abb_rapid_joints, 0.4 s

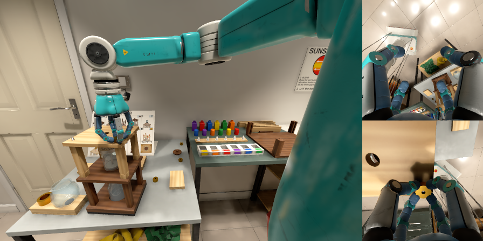R joints 77 49 -75 94 -93 83 69, 485 -194 318, 0 0 -100, -99 15 0, 18, tips 0 -14 122, 16 0 122, 0 17 123, -15 0 122. L joints 75 88 -41 129 -63 104 115, 307 320 527, 0 0 -100, 63 77 0, 77, tips 0 45 123, 45 0 123, 0 -46 123, -46 0 123. Torso joints 591. Base. Head -50 20. Camera 136 -71 486, 60 -72 -34, -77 -64 0
T_ROB_R: MoveAbsJ [76.6,48.6,-75.5,93.5,-92.6,82.7,68.8], vmax, fine, tool0;
T_ROB_R: g_MoveTo 18.0;
T_ROB_R: Set_thumb [0.0,-14.5,122.0];
T_ROB_R: Set_index [16.4,0.0,121.9];
T_ROB_R: Set_middle [0.0,16.9,122.6];
T_ROB_R: Set_ring [-15.1,0.0,122.1];
T_ROB_L: MoveAbsJ [74.9,88.3,-41.4,129.0,-62.6,103.8,114.7], vmax, fine, tool0;
T_ROB_L: g_MoveTo 77.5;
T_ROB_L: Set_thumb [0.0,45.4,122.7];
T_ROB_L: Set_index [45.0,0.0,122.7];
T_ROB_L: Set_middle [0.0,-45.5,122.8];
T_ROB_L: Set_ring [-46.1,0.0,123.3];
Set_torso [590.6];
Set_base [0.0,0.0,0.0];
Set_head [-49.9,19.9];

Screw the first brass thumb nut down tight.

T_ROB_R: MoveAbsJ [76.3,48.5,-75.0,93.6,-93.1,83.1,123.6], vmax, fine, tool0;
T_ROB_R: g_MoveTo 3.3;
T_ROB_R: Set_thumb [0.0,14.5,99.0];
T_ROB_R: Set_index [-23.3,0.0,85.5];
T_ROB_R: Set_middle [0.0,-25.2,83.6];
T_ROB_R: Set_ring [24.8,0.0,84.7];
T_ROB_L: MoveAbsJ [74.8,88.4,-41.4,129.1,-62.6,103.7,114.7], vmax, fine, tool0;
T_ROB_L: g_MoveTo 77.7;
T_ROB_L: Set_thumb [0.0,45.3,122.7];
T_ROB_L: Set_index [45.3,0.0,122.5];
T_ROB_L: Set_middle [0.0,-46.1,122.7];
T_ROB_L: Set_ring [-46.0,0.0,123.4];
Set_base [-0.1,0.0,0.0];
